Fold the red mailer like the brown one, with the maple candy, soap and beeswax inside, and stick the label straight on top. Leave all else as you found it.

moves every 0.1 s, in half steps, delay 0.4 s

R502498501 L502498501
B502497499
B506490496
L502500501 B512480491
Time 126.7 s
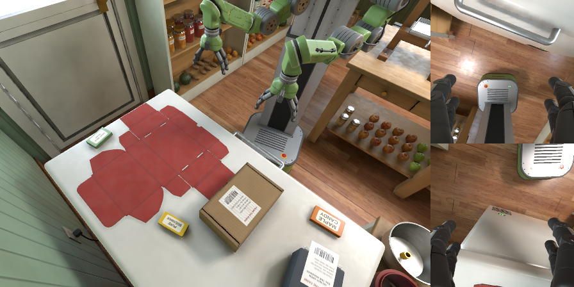C554 R499661481500600500591500458126t518426647i518574647m482574647r482426647e561626519 L565661413500600500409500542126t518574647i518426647m482426647r482574647e626614458

B518470487
B524461484
B528454481
B531448478
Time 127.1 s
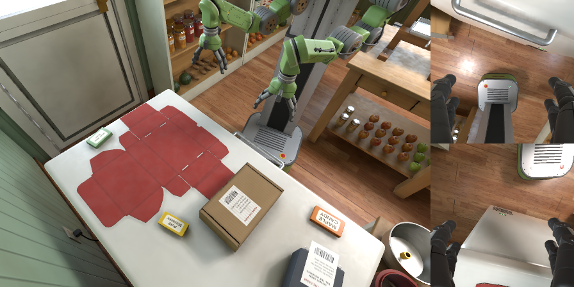C554 R497661482499600500591501458126t518426647i518574647m482574647r482426647e559626519 L562661413499600500409499542126t518574647i518426647m482426647r482574647e624614457

B532445477
B533444476
B533445476
B532446477
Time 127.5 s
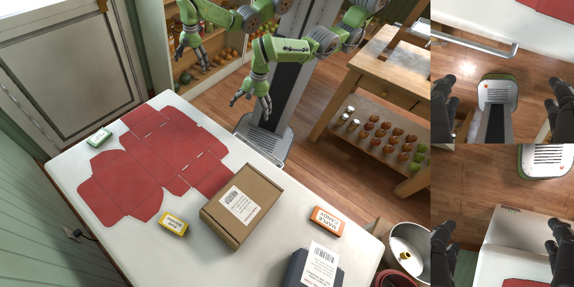C554 R473661486500600500588500453126t518426647i518574647m482574647r482426647e540626520 L535661414500600500412500547126t518574647i518426647m482426647r482574647e602614456

B529451480
B526457482
B521464485
B516473488
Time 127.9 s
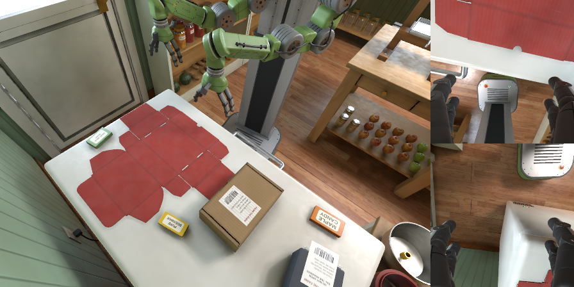C554 R442661495500600500585500447126t518426647i518574647m482574647r482426647e512626524 L499661418500600500415500553126t518574647i518426647m482426647r482574647e569614455

B511483492
B505493497
hold
hold
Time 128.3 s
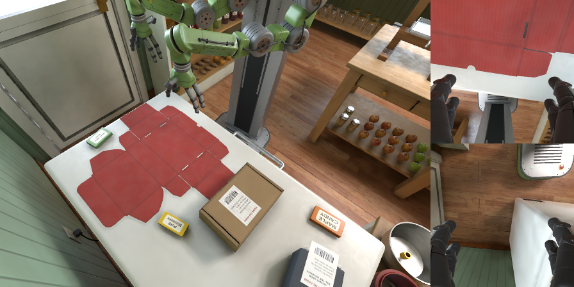C554 R420662503500600500582500442126t518426647i518574647m482574647r482426647e490626528 L472662423501600500418500558126t518574647i518426647m482426647r482574647e543614456

hold
hold
hold
hold
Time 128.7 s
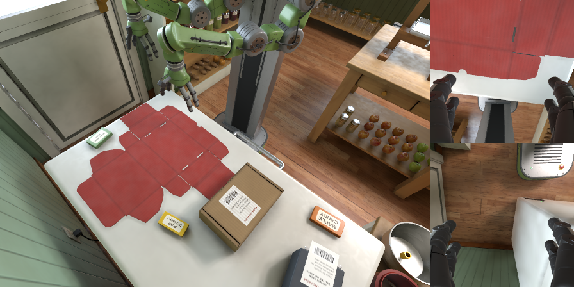C554 R417661504500600500581500442126t518426647i518574647m482574647r482426647e485626529 L469661424500600500419500558126t518574647i518426647m482426647r482574647e537614457

hold
hold
hold
Rt500502500i500498500m500498500r500502500 Lt500498500i500502500m500502500r500498500
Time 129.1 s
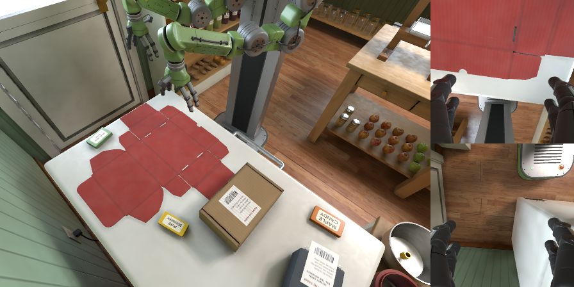C554 R417661504500600500581500442126t518426647i518574647m482574647r482426647e485626529 L469661424500600500419500558126t518574647i518426647m482426647r482574647e537614457

Rt500508500i500492500m500492500r500508500 Lt500492500i500508500m500508500r500492500
Rt500512500i500488500m500488500r500512500 Lt500488500i500512500m500512500r500488500
Rt500511500i500489500m500489500r500511500 Lt500489500i500511500m500511500r500489500
Rt500508500i500489500m500489500r500511500 Lt500492500i500511500m500511500r500489500
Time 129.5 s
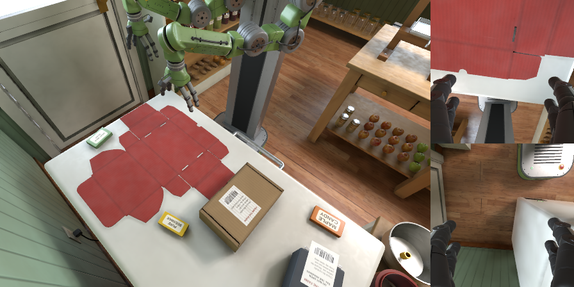C554 R417661504500600500581500442126t518426647i518574647m482574647r482426647e485626529 L469661424500600500419500558126t518574647i518426647m482426647r482574647e537614457

Rt500506500i500489500m500489500r500511500 Lt500494500i500511500m500511500r500489500
Rt500505500i500489500m500489500r500511500 Lt500495500i500511500m500511500r500489500
Rt500505500i500489500m500489500r500511500 Lt500495500i500511500m500511500r500489500
Rt500507500i500489500m500489500r500511500 Lt500493500i500511500m500511500r500489500
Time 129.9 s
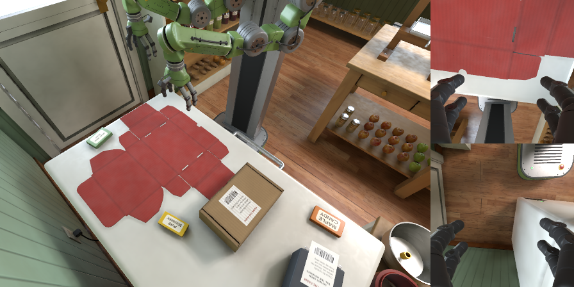C554 R417661504500600500581500442106t518439647i518561647m482561647r482439647e485626529 L469661424500600500419500558106t518561647i518439647m482439647r482561647e537614457

Rt500508500i500489500m500489500r500511500 Lt500492500i500511500m500511500r500489500
Rt500509500i500489500m500489500r500511500 Lt500491500i500512500m500512500r500488500
Rt500509500i500488500m500488500r500512500 Lt500491500i500512500m500512500r500488500
Rt500509500i500488500m500488500r500512500 Lt500491500i500512500m500512500r500488500
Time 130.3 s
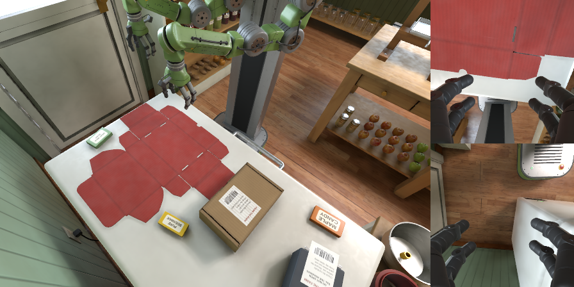C554 R417661504500600500581500442085t518446647i518547647m482547647r482453647e485626529 L469661424500600500419500558086t518554647i518452647m482452647r482548647e537614457

Rt500509500i500487500m500487500r500513500 Lt500492500i500512500m500512500r500488500
Rt500511499i500494499m500494499r500506499 Lt500489500i500506500m500506500r500494500
Rt500512499i500494499m500494499r500506499 Lt500488500i500506500m500506500r500494500
Rt500512500 Lt500487500i500504500m500504500r500496500
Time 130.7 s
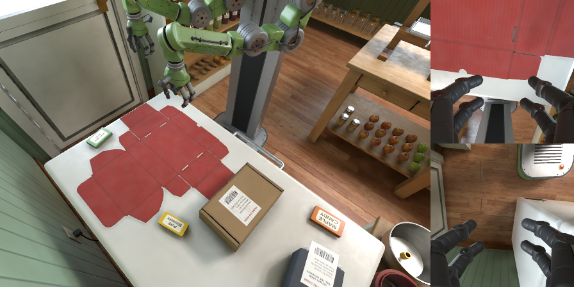C554 R417661504500600500581500442061t518457647i518534647m482534647r482466647e485626529 L469661424500600500419500558061t518543647i518466647m482466647r482534647e537614457

Rt500502500i500493499m500493499r500507499 Lt500496499i500507498m500507498r500493498
Rt500512496i500477492m500477492r500523492 Lt500486495i500522492m500522492r500478492
Rt500504500i500500501m500500501r500500501 Lt500498500i500502500m500502500r500498500
Rt500511498i500490497m500490497r500510497 Lt500489497i500511496m500511496r500489496
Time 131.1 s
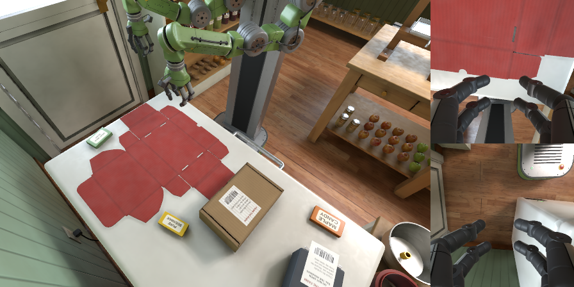C554 R417661504500600500581500442037t518471646i518524646m482524646r482476646e485626529 L469661424500600500419500558038t518529647i518475647m482475647r482525647e537614457

Rt500498502i500511504m500511504r500489504 Lt500503503i500489504m500489504r500511504
Ri500508502m500508502r500492502 Lt500503501
Lt500505502i500490503m500490503r500510503
hold
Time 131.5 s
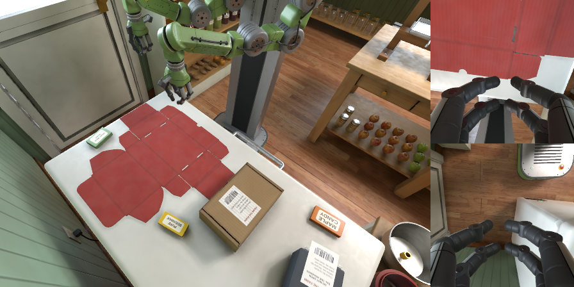C554 R417661504500600500581500442017t518480645i518513644m482513644r482487644e485626529 L469661424500600500419500558017t518520645i518487644m482487644r482513644e537614457

hold
hold
hold
hold
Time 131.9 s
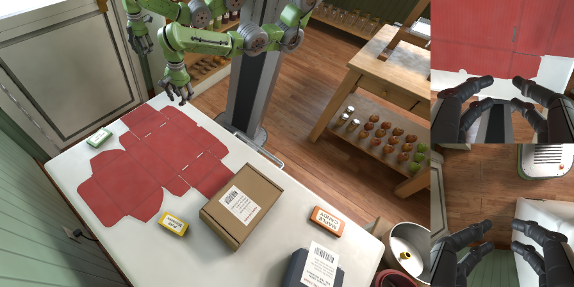C554 R417661504500600500581500442026t518479646i518521646m482521646r482479646e485626529 L469661424500600500419500558026t518522646i518479647m482479647r482521647e537614457

R504498500 L503498502
R506498501
L504498500
R503498502 L504498500
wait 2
L504500498
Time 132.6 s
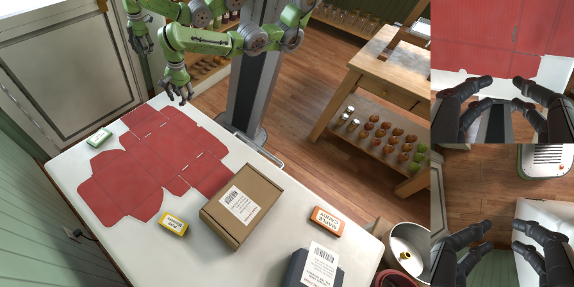C554 R417661504500600500581500442027t518479646i518522647m482522647r482478647e485626529 L469661424500600500419500558028t518522647i518478647m482478647r482522647e537614457

L504500489496498500500
L506504473489496499500
L508506458483496497500
L509506443477494496500
L512506431471492495500e497504494
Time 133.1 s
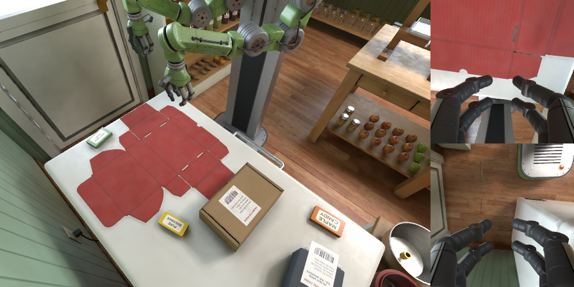C554 R417661504500600500581500442027t518479646i518522647m482522647r482478647e485626529 L469661423500600500419500558028t518522647i518478647m482478647r482522647e537614457

L512504417465492496500e497502494
L515500405461492496500e498504492
L516492394455492495500e496506491
L516484387449494496500e496508491
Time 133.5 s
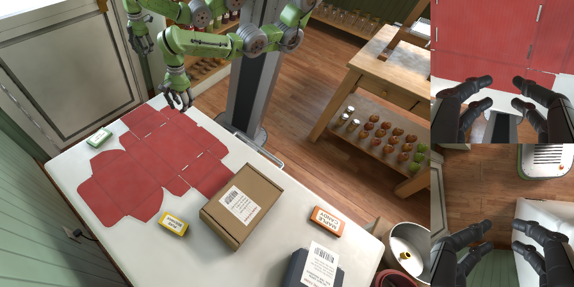C554 R417661504500600500581500442027t518479646i518522647m482522647r482478647e485626529 L470663413503599486416510554028t518522647i518478647m482478647r482522647e536615456

L512474381445496496500e496508491
L511464380440498496500e495510488
L505450381437504497500e495510488
L497440388437510497500e496514486
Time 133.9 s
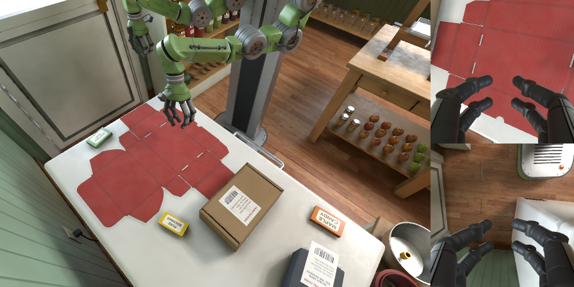C554 R417661504500600500581500442027t518479646i518522647m482522647r482478647e485626529 L473662390508590457414528543028t518522647i518478647m482478647r482522647e535616454

L486432395436514496500e494514485
L474428407436520496500e495514484
L459428422438530495500e498514483
L445434439444538494500e498514483
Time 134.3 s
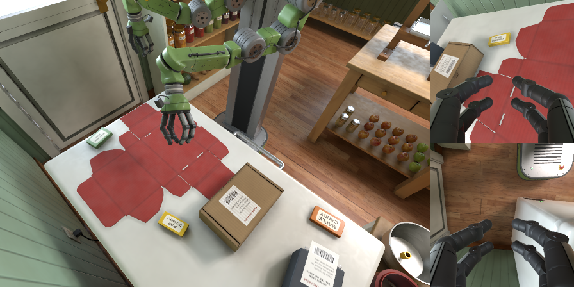C554 R417661504500600500581500442027t518479646i518522647m482522647r482478647e485626529 L474653363510564424415546527028t518522647i518478647m482478647r482522647e534617451

L431446456448544491500e499514481
L420464475454550488500e497514480
L412486494463554484500e500514479
L407510510473558478500e500514479
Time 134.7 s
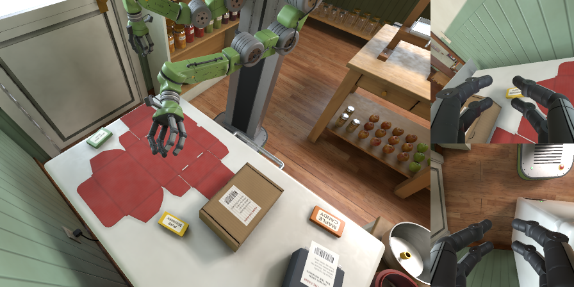C554 R417661504500600500581500442027t518479646i518522647m482522647r482478647e485627529 L466637344497524403421559518028t518522647i518478647m482478647r482522647e533619447

L409542522482562471500e503514479
L419570534491562467500e503512479
L434592543499560461500
L454598541502554453500
